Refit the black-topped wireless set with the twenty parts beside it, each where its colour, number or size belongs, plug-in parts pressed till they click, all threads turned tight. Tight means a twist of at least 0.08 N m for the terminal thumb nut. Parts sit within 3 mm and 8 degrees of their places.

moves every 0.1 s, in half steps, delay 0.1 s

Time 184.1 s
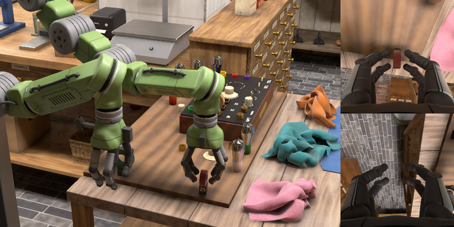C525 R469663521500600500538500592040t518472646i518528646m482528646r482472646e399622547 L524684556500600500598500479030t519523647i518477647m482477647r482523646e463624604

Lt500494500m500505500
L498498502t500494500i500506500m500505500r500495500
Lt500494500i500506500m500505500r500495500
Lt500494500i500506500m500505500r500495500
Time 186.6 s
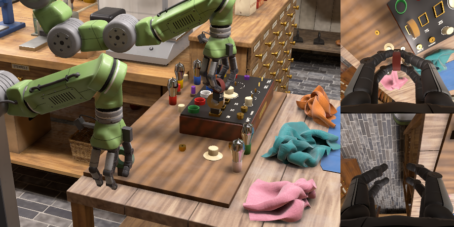C525 R469662521500600500538500592040t518472646i518528646m482528646r482472646e399621547 L539644626500600500576500565008t518511646i518486646m482487645r482512645e468609640

L524498630500450500500
L525512626502452500500
L520532607502458500500
L515548585502466498500
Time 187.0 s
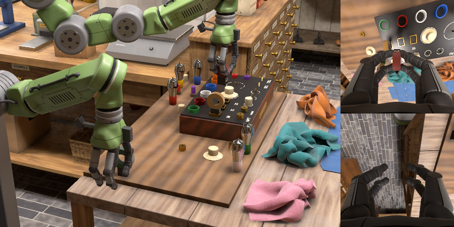C525 R469662522500600500538500592040t518472646i518528646m482528646r482472646e399621547 L545645652500600500548501587008t518511646i518486646m482487645r482512645e472608652

L509564555502478498500
L504570532500488498500
L501560512500494498500
L498542504
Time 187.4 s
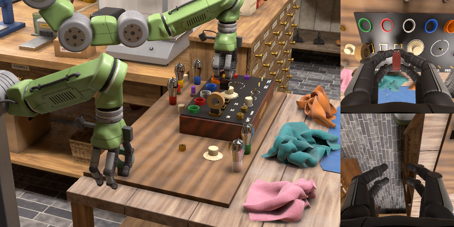C525 R469662522500600500538500592040t518472646i518528646m482528646r482472646e399621547 L547659663500600499535501594008t518511646i518486646m482487645r482512645e472616656

L496522498
hold
hold
hold
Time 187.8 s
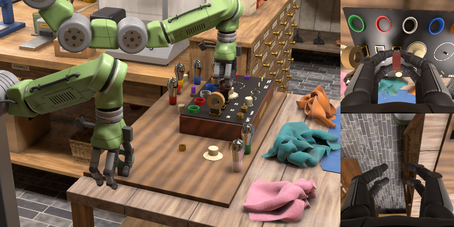C525 R469662522500600500538500592040t518472646i518528646m482528646r482472646e399621547 L547663663500600500535500594008t518511646i518486646m482487645r482512645e472619656

L498498500
hold
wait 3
L494498498500504502500
L494498498500508502500
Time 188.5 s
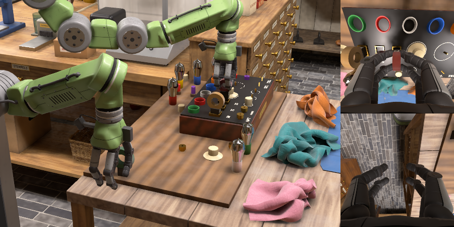C525 R469662522500600500538500592040t518472646i518528646m482528646r482472646e399621547 L547663663500600500536500593008t518511646i518486646m482487645r482512645e472619656

L496500498
hold
L496504500
L496506500
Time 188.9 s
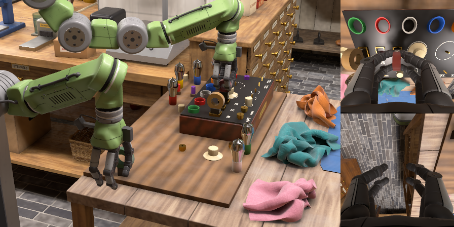C525 R469662522500600500538500592040t518472646i518528646m482528646r482472646e399621547 L547664663500600500538501592008t518511646i518486646m482487645r482512645e472619656

L496506500t500463474r500453462
L498506498
L498508498
L496512498
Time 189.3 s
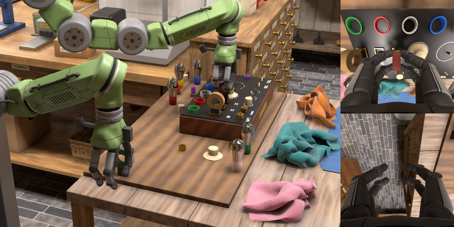C525 R469662522500600500538500592040t518472646i518528646m482528646r482472646e399621547 L547666663499600500538501593008t519511646i518486646m482487645r482512645e472620656

L496518500
L496524500
L496530500
L496538500
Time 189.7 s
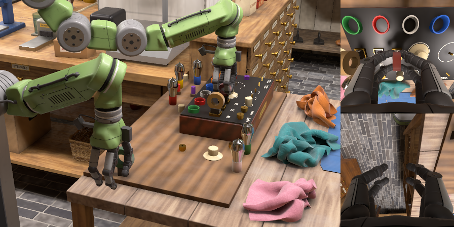C525 R468662521500600500538500592040t518472646i518528646m482528646r482472646e399621547 L547668663501600500538500593008t519511646i518486646m482487645r482512645e472621656

hold
hold
L496522500
L496508500
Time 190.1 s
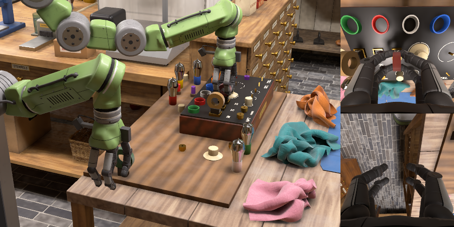C525 R468662521500600500538500592040t518472646i518528646m482528646r482472646e400621547 L547668663501600500538500593008t519511646i518486645m482488645r482512645e472621656

L496498500
L496492500
L496490500
hold
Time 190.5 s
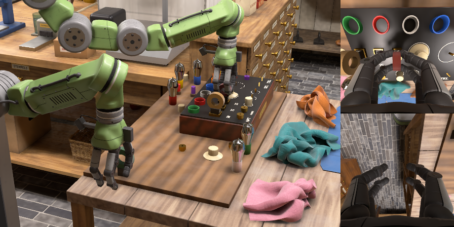C525 R469663522500600500538500592040t518472646i518528646m482528646r482472646e399621547 L547668663499600500538501593008t519511646i518486646m482487645r482512645e472620656

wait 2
Lt500470482i500542472m500540473r500461474
Lt500489495i500517493m500516493r500485493
Lt500501500i500500501m500500501r500500501
Lt500501500i500499500m500499500r500501500
